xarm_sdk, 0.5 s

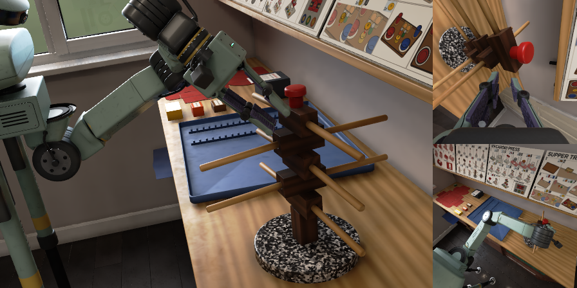R 620 -457 303, 62 -29 -73, 64 -36 68, 24. Base. Camera 384 -1121 564, 19 90 -39, 96 -26 -13
arm.set_servo_cartesian([619.5, -457.3, 302.8, 137.1, -2.1, 62.9])
arm.set_gripper_position(169)
base.move(0.0, 0.0, 0.0)

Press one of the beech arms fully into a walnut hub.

arm.set_servo_cartesian([584.6, -378.6, 235.6, 136.0, -0.8, 17.6])
base.move(0.0, 0.1, 0.0)
